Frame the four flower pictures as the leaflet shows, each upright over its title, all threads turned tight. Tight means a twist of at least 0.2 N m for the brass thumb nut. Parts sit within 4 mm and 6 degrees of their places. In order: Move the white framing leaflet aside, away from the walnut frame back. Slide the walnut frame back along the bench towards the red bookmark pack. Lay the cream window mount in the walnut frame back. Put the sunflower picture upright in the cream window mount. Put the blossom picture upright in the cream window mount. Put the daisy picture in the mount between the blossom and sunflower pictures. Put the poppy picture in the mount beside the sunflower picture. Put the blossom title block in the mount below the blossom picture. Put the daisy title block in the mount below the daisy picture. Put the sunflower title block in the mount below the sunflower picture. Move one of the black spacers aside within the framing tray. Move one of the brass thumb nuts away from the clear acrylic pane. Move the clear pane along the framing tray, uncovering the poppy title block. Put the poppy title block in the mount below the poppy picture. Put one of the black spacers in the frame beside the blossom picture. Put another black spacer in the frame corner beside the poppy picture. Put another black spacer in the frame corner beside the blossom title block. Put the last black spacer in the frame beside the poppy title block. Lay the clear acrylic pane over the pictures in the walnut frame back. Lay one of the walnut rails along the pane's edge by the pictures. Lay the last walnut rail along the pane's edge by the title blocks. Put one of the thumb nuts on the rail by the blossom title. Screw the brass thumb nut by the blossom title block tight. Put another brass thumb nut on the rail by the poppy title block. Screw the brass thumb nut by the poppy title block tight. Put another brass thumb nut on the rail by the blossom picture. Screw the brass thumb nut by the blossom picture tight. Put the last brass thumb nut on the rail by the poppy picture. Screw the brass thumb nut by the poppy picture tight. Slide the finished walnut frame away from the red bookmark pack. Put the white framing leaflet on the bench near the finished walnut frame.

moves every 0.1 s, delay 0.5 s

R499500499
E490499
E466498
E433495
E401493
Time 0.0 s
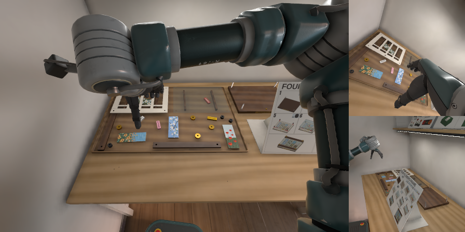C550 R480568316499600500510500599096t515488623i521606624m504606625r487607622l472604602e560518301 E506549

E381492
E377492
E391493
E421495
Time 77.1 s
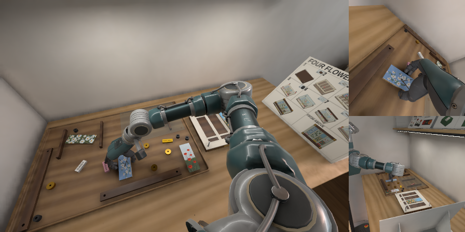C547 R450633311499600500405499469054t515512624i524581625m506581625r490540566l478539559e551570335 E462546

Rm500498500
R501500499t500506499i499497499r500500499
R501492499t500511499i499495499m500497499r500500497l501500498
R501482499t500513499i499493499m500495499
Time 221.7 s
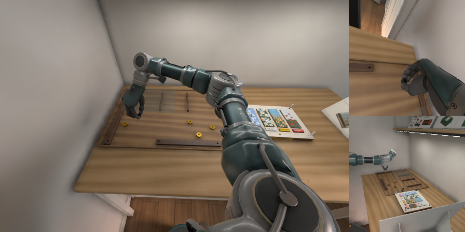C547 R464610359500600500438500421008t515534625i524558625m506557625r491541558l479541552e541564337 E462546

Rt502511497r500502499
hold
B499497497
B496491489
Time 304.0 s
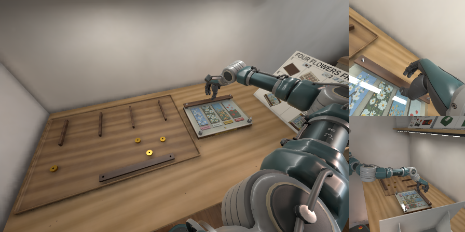C547 R552617401500600500474500596034t515522624i523571625m507571625r490540564l478540558e599555306 E462546

R465493461500462500500
R463496459499461501500
R463498459499461501500
R463499459500461501500
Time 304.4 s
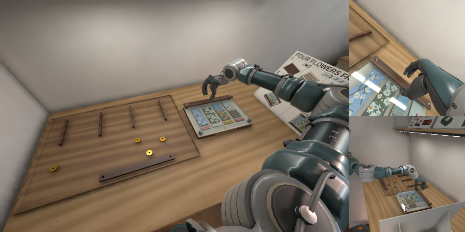C547 R547613395500600500454500589037t515521624i523573625m507573625r490540566l478539559e601555304 E462546

R463499459500460500500
R463499458499460500500
R463499459499460500500
R463499459499460500500
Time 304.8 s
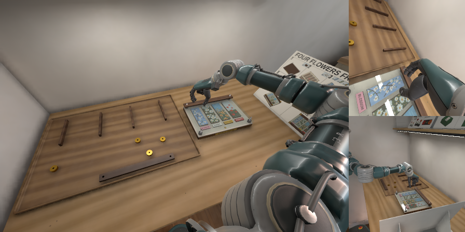C547 R534611381501600500418500558039t515520624i523574625m507574625r490540566l478539559e602555303 E462546

R463500459499461500500
R463500459499461500500
R463499459499461500500
R463499459499461500500
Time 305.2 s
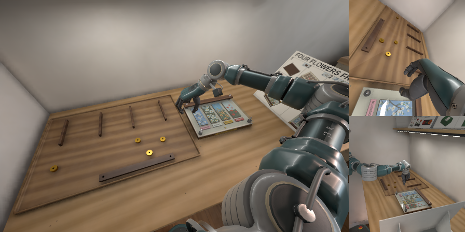C547 R516610362500600501400500496039t515520624i523574625m507574625r490540566l478539559e598555308 E462546

R464500459499461500500
R464501460500461500500
R464504460500461500500
R464509460500462500500
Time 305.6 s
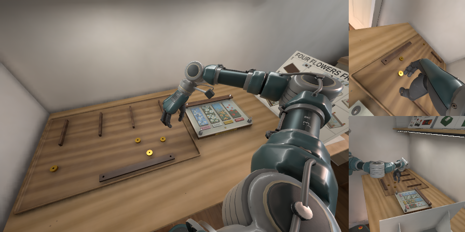C547 R500610345500600501419501441039t515520624i523574625m507574625r490540566l478539559e588554318 E462546

R465513461500462500500
R469518465499466500500
R475521472499474500500
R484522481500483500500
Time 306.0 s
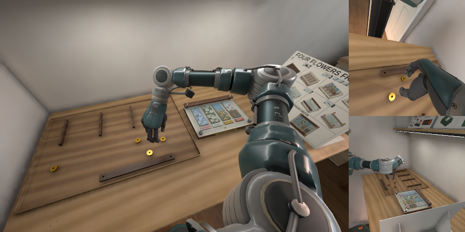C547 R487610330500600500459500409039t515520624i523574625m507574625r490540566l478539559e569554330 E462546

R492520489500490501500
R497514494e484472502
R499506498500499500500e488465502
hold
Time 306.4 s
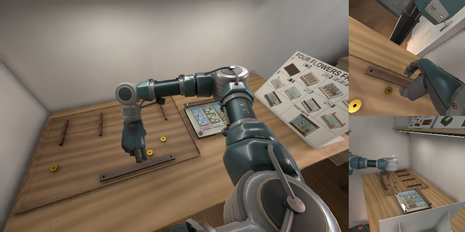C547 R472616314500600500513500401039t515520624i523574625m507574625r490540566l478539559e544558338 E462546

hold
hold
hold
R496507496
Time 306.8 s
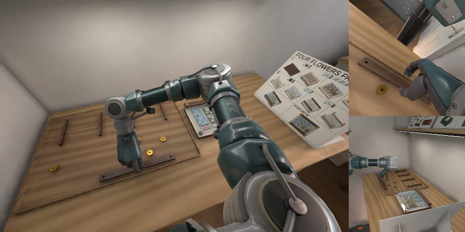C547 R467625309500600500530500405039t515520624i523574625m507574625r490540566l478539559e533558338 E462546

R493515495501499500500
R494515496
R497511498
R500508499
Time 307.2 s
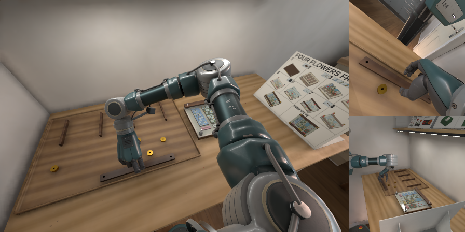C547 R467625309500600499530499405039t515520624i523574625m507574625r490540566l478539559e532554339 E462546

R501507498t500503500i500497500m500497500
R501506497t500505500i500496500m500496500
R501506497t500505500i500496500m500497501
Rt500504500i501496500m500497501
